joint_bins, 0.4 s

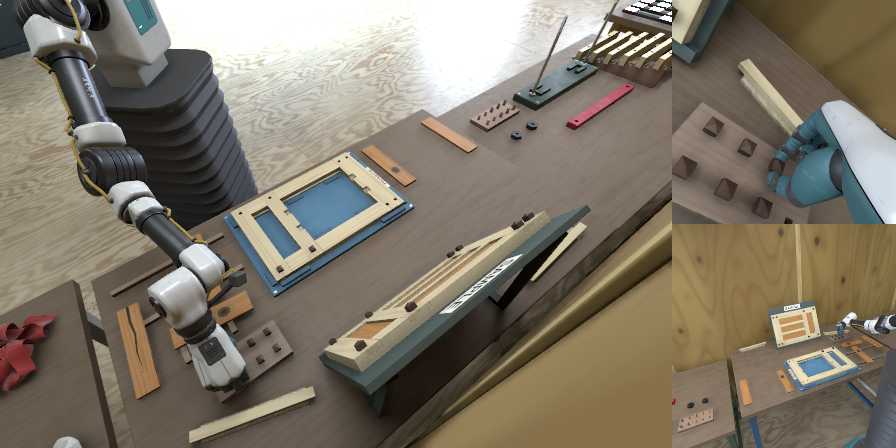R joints 27 41 43 23 -44 22, 455 -680 857, 0 0 -100, 71 -70 0, 3, tips 15 32 125, 16 58 126, 7 43 74, -9 40 66, -21 39 60. Torso joints 437. Base. Camera 718 -814 1560, -16 60 -79, 98 18 -6

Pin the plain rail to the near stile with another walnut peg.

125 130 136 129 123 131 0 129 136 126 129 121 125 128 128 124 128 128 125 128 128 125 128 128 128 128
